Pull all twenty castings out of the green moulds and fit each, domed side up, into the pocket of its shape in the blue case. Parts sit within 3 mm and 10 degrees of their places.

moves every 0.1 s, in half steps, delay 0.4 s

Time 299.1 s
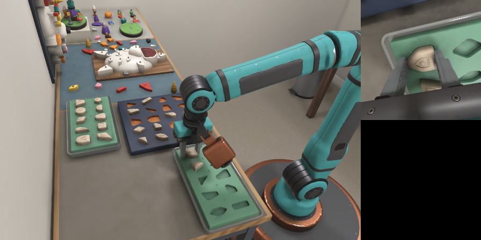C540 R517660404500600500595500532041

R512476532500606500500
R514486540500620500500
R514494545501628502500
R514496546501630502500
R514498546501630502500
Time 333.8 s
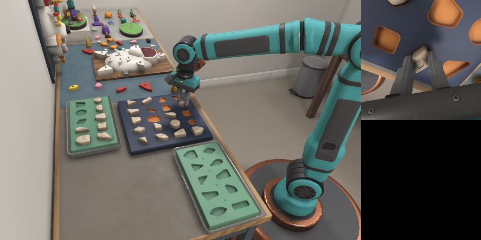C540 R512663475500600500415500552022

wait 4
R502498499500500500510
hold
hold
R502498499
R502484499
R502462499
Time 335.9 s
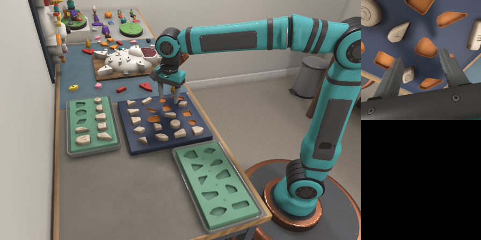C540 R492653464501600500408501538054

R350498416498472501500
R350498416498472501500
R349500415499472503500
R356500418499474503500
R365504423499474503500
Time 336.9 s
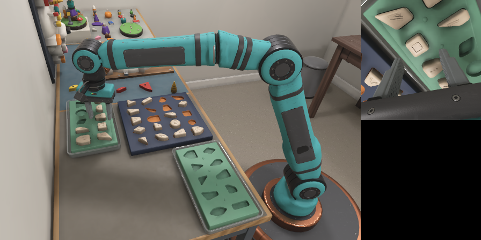C540 R434653433500600500400500502054

hold
hold
R502496499500500500500
hold
R502496499
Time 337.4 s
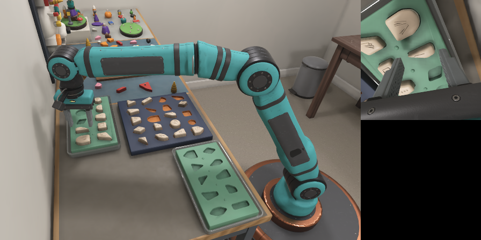C540 R424655427500600500400500495054

R502500499
R502514499
R502528499500498500500
R503538501
R504536500
R504524500
hold
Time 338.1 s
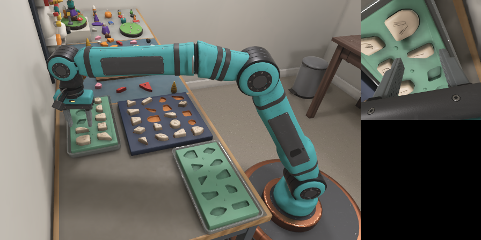C540 R424656427500600500400500494054

hold
R502498499500500500460
R502498499500500500460
R502498499500500500460
R502498499500500500490
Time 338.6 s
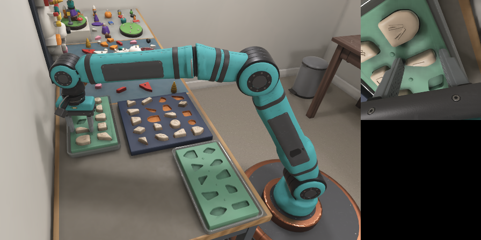C540 R424662427500600500400500494054

R502498499500500500490
R502498499500500500490
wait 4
R502490499
R502478499
R504458498
R504440500501496502500
R515436508501478502500
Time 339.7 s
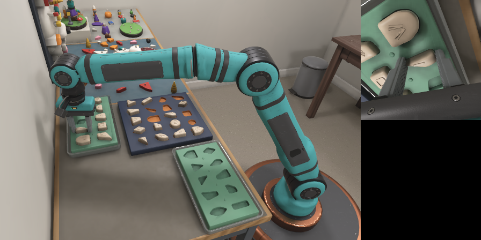C540 R424662427500600500400500494044

R531444518500454500500
R552460532500424500500
R570474545500402500500
R585486553500388500500
R592492559501382502500
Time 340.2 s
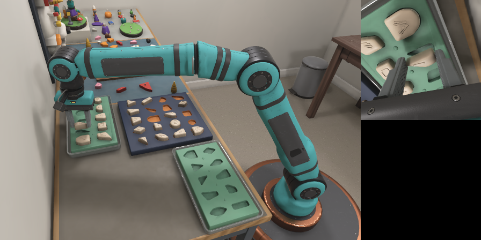C540 R425654428500600500401500488044

R596494561500378500500
R598496565500378500500
R599496562500378500500
R600498564500378500500
R599496562500378500500
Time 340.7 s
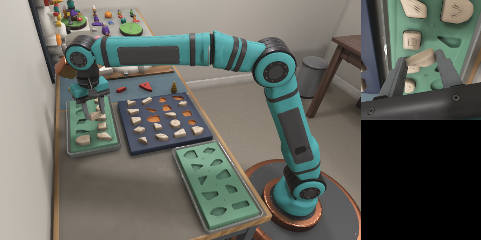C540 R438650437500600500430500429044

R598496565500378500500
R598498565500378500500
R597502563500378500500
R592506559500382500500
R585510553499388498500
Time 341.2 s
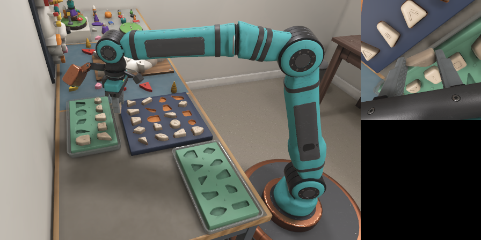C540 R457650450500600500505500400044

R569516544499406498500
R553520534501428497500
R532514520502456499500
hold
R508500503500492500500
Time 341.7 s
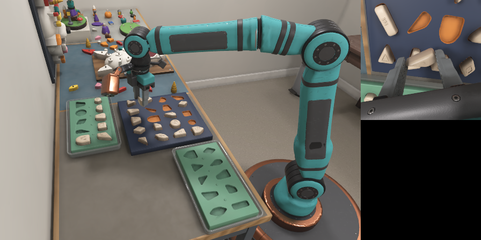C540 R475651461499600500575500434044

hold
hold
hold
R501514497
R501532497
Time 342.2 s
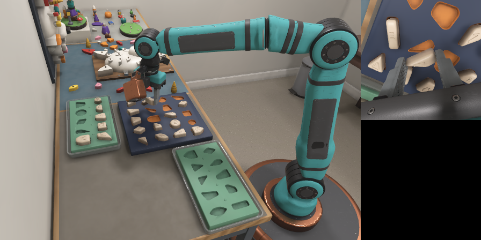C540 R480654465500600500590500455044

R501546497
R502546499
R502538499
R504528498
R502516499
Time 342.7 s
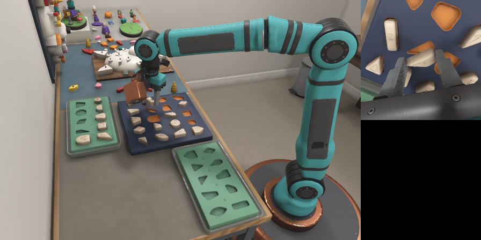C540 R480658465500600500590500455044

hold
R502500499
hold
hold
R502498499500500500510
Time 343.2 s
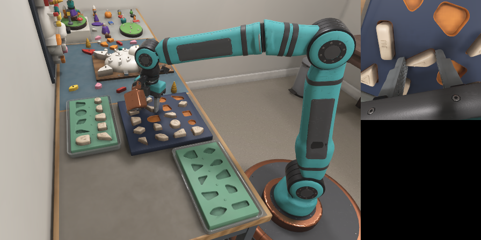C540 R480664465500600500590500455044

R502498499500500500508
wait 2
R504484498
R504462498
R495442489500494500500
R477436476500486500500
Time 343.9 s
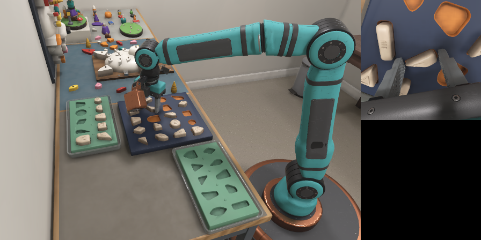C540 R480664465500600500590500455052

R452448453500476500503
R426464428500464500500
R406478406500458500500
R394488392500452500500
R386494385500452500500
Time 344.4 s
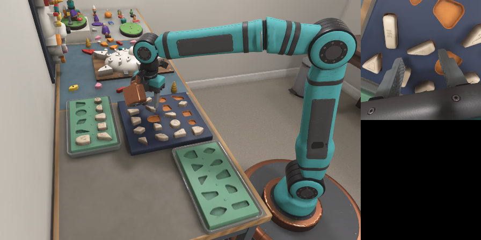C540 R477655462500600500592500461055

R382496382500452500500
R382498381500452500500
R382498381499452503500
R386502385499452503500
R392502393499454503500
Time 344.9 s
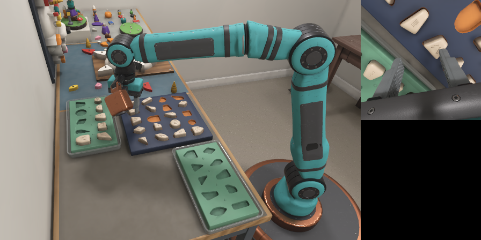C540 R457653443501600500599499490055

R408506407498458501500
R429508426500468500500
R452508450500478500500
hold
hold
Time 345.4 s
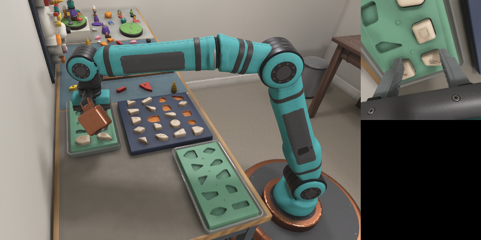C540 R434653421500600500598500522055

hold
R502496499
hold
R502500499
R502514499
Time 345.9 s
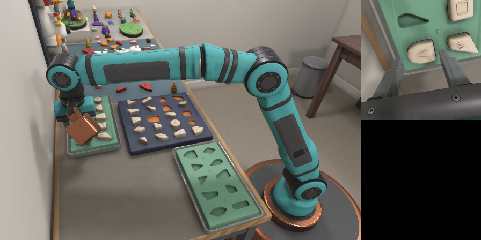C540 R428655415500600500595500531055

R504528498500498500500
R504538498
R502536499
R502524499
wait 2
R502498499500500500460
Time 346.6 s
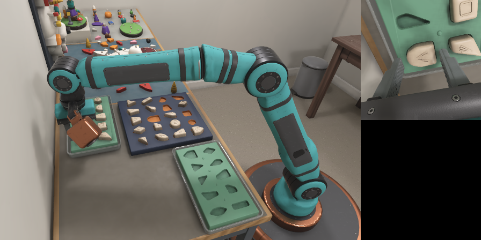C540 R428659415500600500595500532055

R502496499500500500460
R502496499500500500460
R502496499501500502490
R504496498501500502490
R504496498500500500490
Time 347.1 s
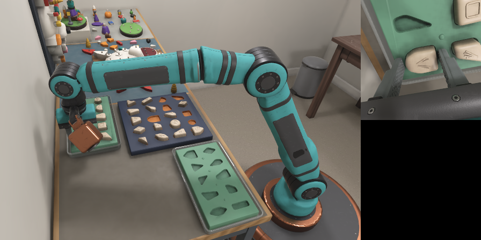C540 R428662415500600500595500532044

hold
hold
hold
hold
hold
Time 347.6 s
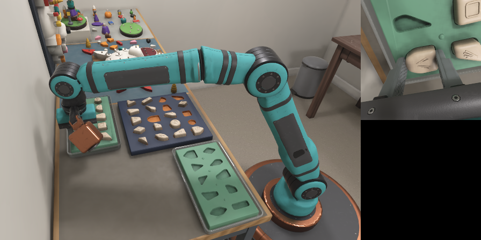C540 R428662415500600500595500532044

R502488499
R502478499
R502458499
R505442502
R521438510
R541444524
R571460543
R595474560
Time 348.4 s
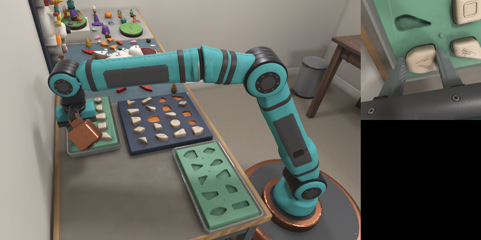C540 R428659415501600500595499532044

R614484570
R625492578
R631496582
R634498583500500500500
R634498584
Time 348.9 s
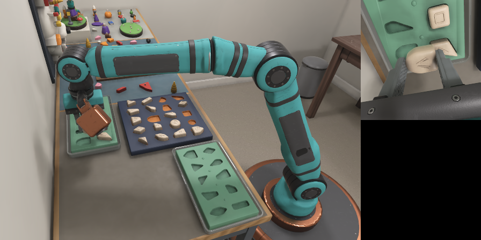C540 R438650422500600500595500532044

R634500583
R625504578
R614510570
R593516556
R571520543
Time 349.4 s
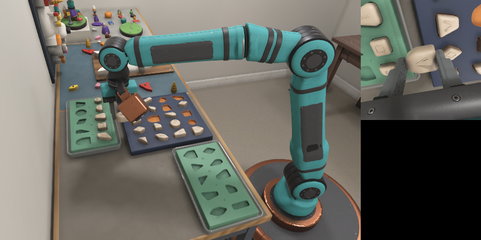C540 R463650438500600500595500532044

R544516525
hold
hold
hold
hold
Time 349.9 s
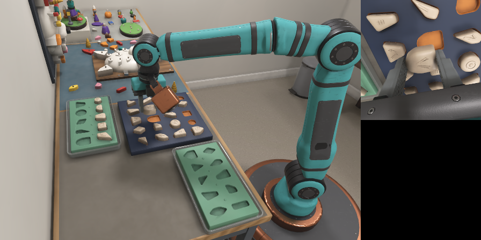C540 R482653450500600500595500532044

hold
R504514498500498500500
R504532498
R504546498
R502546499
R502538499
R502528499
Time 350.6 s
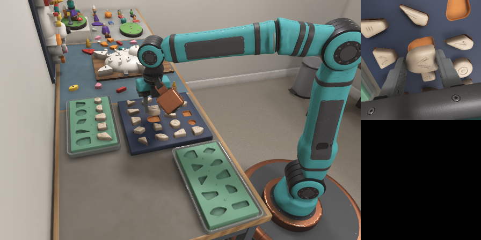C540 R484656451500600500595500532044

hold
hold
R502500499
hold
hold
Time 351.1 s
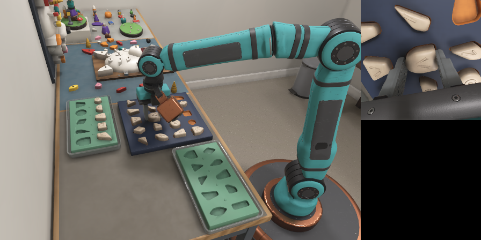C540 R484664451500600500595500533044

R502498499501500502510
R502498499501498502509
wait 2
R504484498500500500500
R504460498
R490442494
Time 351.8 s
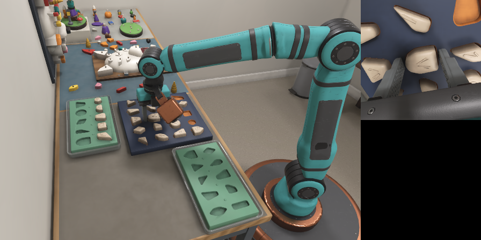C540 R484664451500600500594500533053

R469436487
R436448472500502500487
R401464458
R375478447
R355490439500502500500
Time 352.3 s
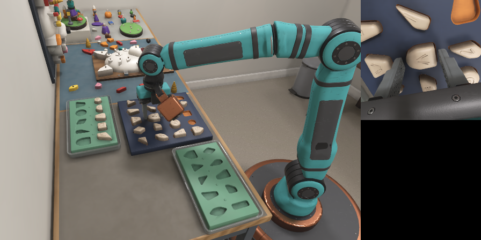C540 R484659451500600500594500533053

R351498436
R357502438
R376506446501502502500
R403508459
R436508472
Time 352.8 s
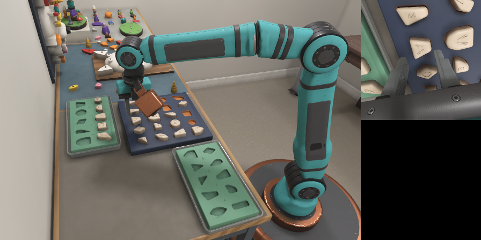C540 R462653442500600500595500532040

R467504483
R487500493498500501500
hold
hold
hold
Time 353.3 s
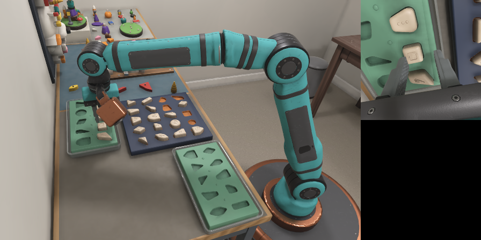C540 R441655434500600501595499531040

R502514499
R502530499500498500500
R502540499
R502536499
R502524499
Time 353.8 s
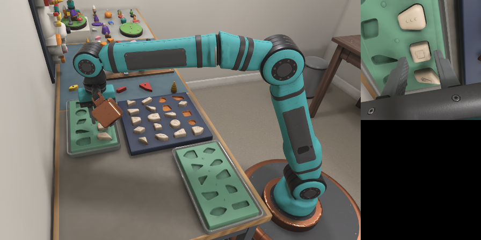C540 R440655433500600500595500531040

hold
hold
R502498499501500502461
hold
hold
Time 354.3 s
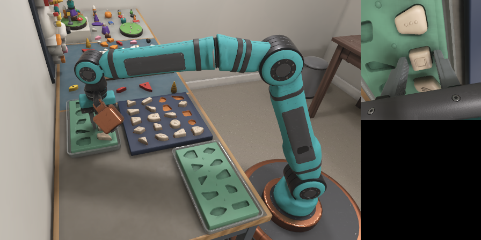C540 R440661433500600500595500532040

R504498498500500500500
hold
hold
R502488499
R502478499
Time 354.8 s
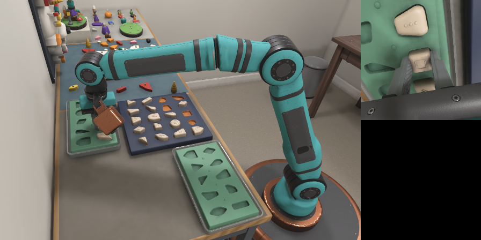C540 R440662433500600500595500532028

R502456499
R504440500
R523436506
R546446515
R581460528
R609474539
R633486550
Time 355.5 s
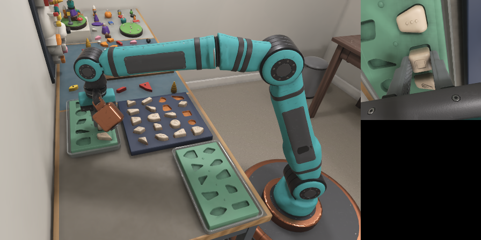C540 R440656433500600500595500532028

R645492552
R651496556
R653496555
R653498555
R654498557
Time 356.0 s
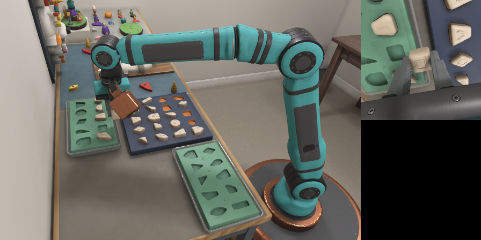C540 R457650440500600500595501532028

R654500557
R653500555
R645504552
R632510548
R607516538
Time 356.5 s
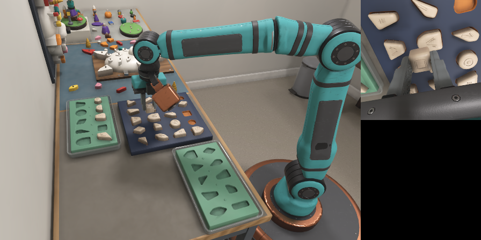C540 R486650451499600500595501532028

R580520529
R548516516
hold
hold
R504498500
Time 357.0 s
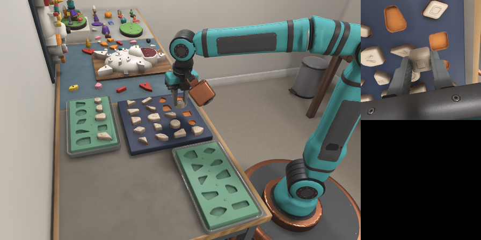C540 R512652460499600500595501532028

hold
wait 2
R502514499
R502532499
R502546499
R502546499
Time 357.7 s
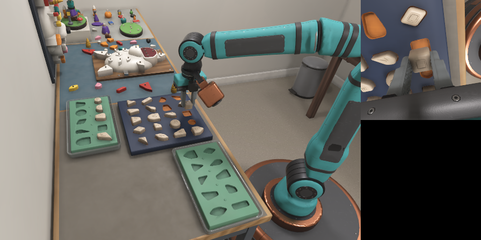C540 R516654462500600500595500532028

R502538499
R502528499
hold
R504508498
hold
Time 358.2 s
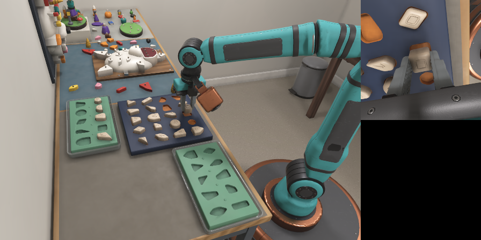C540 R516661462500600500595500532028

hold
hold
R502498499500500500510
hold
hold
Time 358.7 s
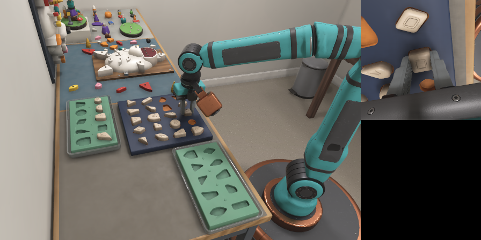C540 R516664462500600500595500532028

hold
R502484499
R502462499
R490442498
R470438493
R437446487500500500509
R402464480
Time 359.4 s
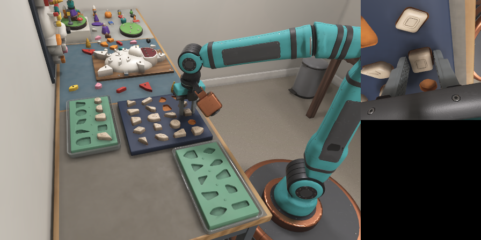C540 R516663462500600500595500532038

R375478474
R357490469
R347496467
R344498467
R342498467
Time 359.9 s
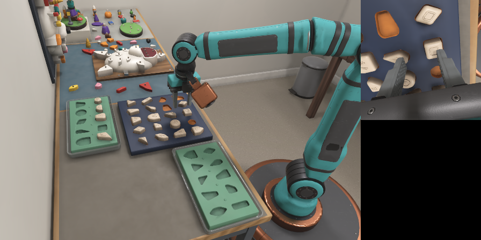C540 R506653460500600500595500532047

R344498467
R344498467
R342498466
R347500467
R357504469
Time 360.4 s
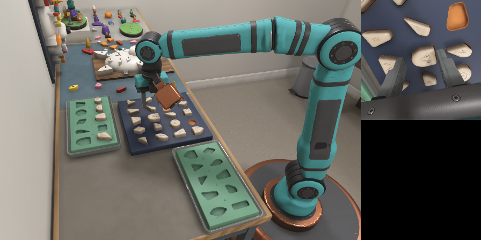C540 R476653454501600500595499532047

R379506474
R406508478
R436506485
R467504492
hold
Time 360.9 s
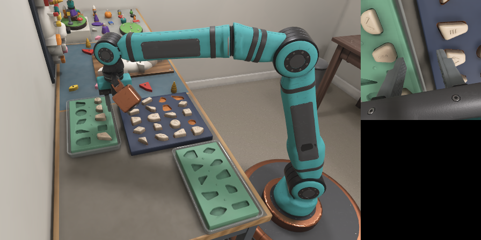C540 R446653448501600500595499532047

hold
hold
hold
R502514499500498500500
R502528499
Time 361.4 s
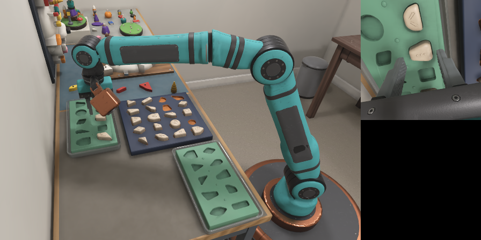C540 R435655446500600500595500532047

R503540501
R503538501
R504524500
R504510498
hold
R502498499501500502460
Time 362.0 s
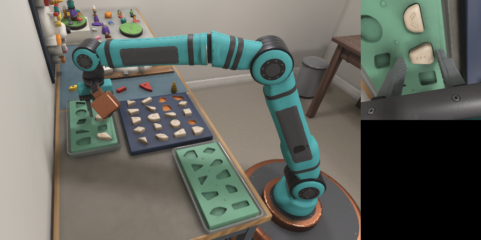C540 R435659446500600500595500533047

R502498499501500502460
R502498499500500500460
R502498499500500500490
R502498499500500500490
R502498499500500500490
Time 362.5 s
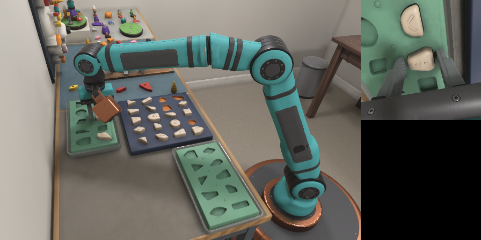C540 R435662446500600500595500533038

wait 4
R502488499
R502478499
R502456499
R507440501501502502500
R526436507501520502500
R552444519500544500500
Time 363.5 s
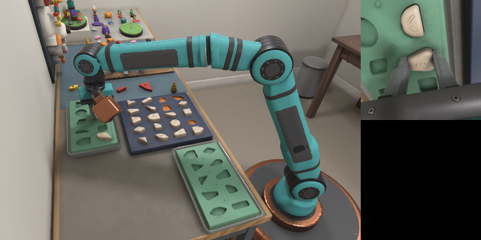C540 R435661446500600500595500533036

R591460535500574500500
R625474549500596500500
R652486558500610500500
R666492562500616500500
R672496566500618500500
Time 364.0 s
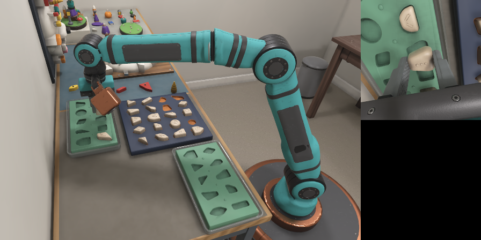C540 R439652447500600500598500520036

R672500566500618500500
R664506563500614500500
R651510556502608499500
R622516546502590499500
R591520535502570499500
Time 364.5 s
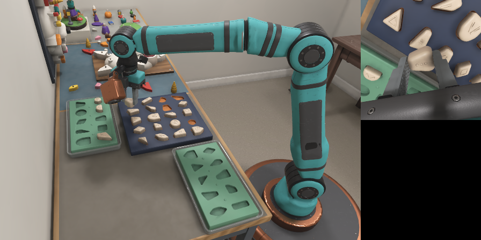C540 R468650459500600500586500449036

R556516521502542499500
R530508510500522500500
hold
hold
hold
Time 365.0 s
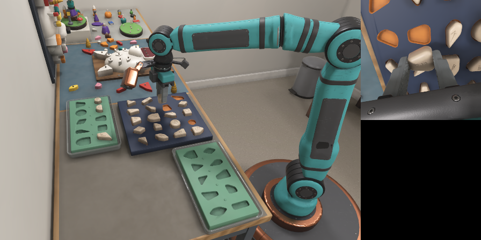C540 R494653469500600500538500407036

hold
R502514499
R502532499500498500500
R502546499
R502548499
R502538499
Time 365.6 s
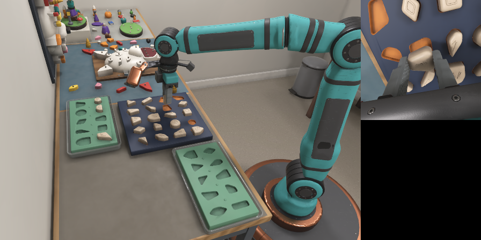C540 R496654470500600500532500405036

R502528499
R502516499
hold
hold
hold
